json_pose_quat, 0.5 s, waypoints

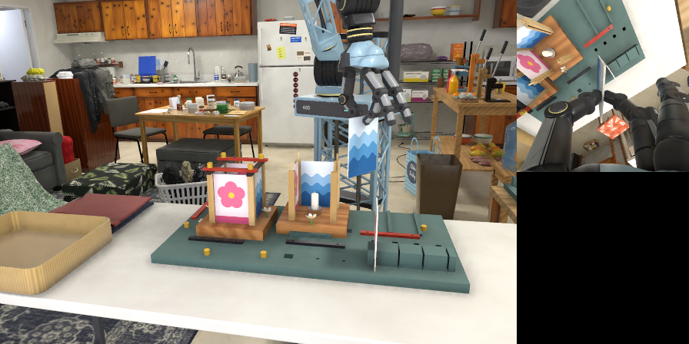R 689 480 376, 2 11 -99, 16 98 11, 0, tips 0 -12 174, 30 99 175, 0 7 177, -30 95 176. Base. Camera 1642 988 542, -71 -64 -27, -66 75 -3
{"arm": {"position": [0.689, 0.480, 0.376], "rotation": [0.007, 0.079, 0.995, 0.056], "gripper": 0.000, "thumb": [0.000, -0.012, 0.174], "index": [0.030, 0.099, 0.175], "middle": [0.000, 0.007, 0.177], "ring": [-0.030, 0.095, 0.176]}, "base": [0.000, 0.000, 0.000]}

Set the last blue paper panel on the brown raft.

{"arm": {"position": [0.674, 0.361, 0.404], "rotation": [0.024, 0.399, 0.915, 0.052], "thumb": [0.000, 0.011, 0.162], "middle": [0.000, -0.028, 0.154]}}
